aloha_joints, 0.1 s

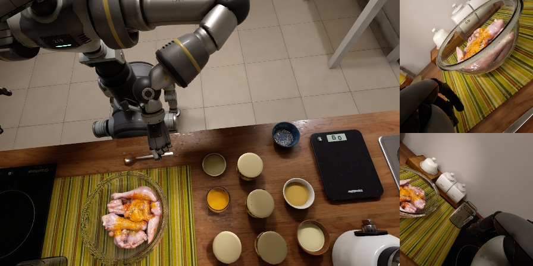R joints 140 36 -78 124 -88 100 -92, 471 -51 325, 0 0 -100, 100 0 0, 81, tips 13 -10 103, 18 89 104, 3 90 105, -11 90 102, -24 88 86. L joints -31 106 40 139 52 -62 76, 509 259 82, 1 0 -100, -100 -4 -1, 26, tips 13 -13 90, 13 -66 91, 6 -37 63, -8 -33 56, -18 -33 50. Torso joints 209. Camera 756 415 750, -39 -4 -92, 8 99 -7
[-0.545, 1.851, 0.695, 2.418, 0.914, -1.079, 1.324, 0.32, 0.013, -0.013, 0.090, 0.013, -0.066, 0.091, 0.006, -0.037, 0.063, -0.008, -0.033, 0.056, -0.018, -0.033, 0.050, 2.437, 0.621, -1.366, 2.162, -1.528, 1.739, -1.601, 1.00, 0.013, -0.010, 0.103, 0.018, 0.089, 0.104, 0.003, 0.090, 0.105, -0.011, 0.090, 0.102, -0.024, 0.088, 0.086, 0.209]

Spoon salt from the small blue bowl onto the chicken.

[-0.429, 1.782, 0.708, 2.403, 1.051, -1.127, 1.179, 0.32, 0.013, -0.013, 0.090, 0.013, -0.066, 0.091, 0.006, -0.037, 0.063, -0.008, -0.033, 0.056, -0.017, -0.033, 0.050, 2.437, 0.621, -1.366, 2.162, -1.528, 1.739, -1.601, 1.00, 0.013, -0.010, 0.103, 0.018, 0.089, 0.104, 0.003, 0.090, 0.105, -0.011, 0.090, 0.102, -0.024, 0.088, 0.086, 0.209]
